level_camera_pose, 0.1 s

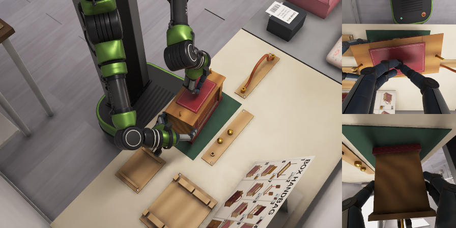R -15 1167 638, 43 59 69, -85 0 53, 95, tips 0 -56 145, 12 57 146, -12 57 147. L 44 1068 727, 1 100 0, 71 0 70, 4, tips 0 11 146, 12 -10 146, -12 -10 146. Base. Camera 2039, -4 86 50, 100 4 0
R496792410543559569415500553095t500500500i500500500m500500500 L511767432501600500571500570004t500500500i500500500m500500500 B500500500

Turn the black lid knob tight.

R496792409543559569415500553080t500505501i500494501m500495501 L511768432500600500595501530004i500499500m500499500
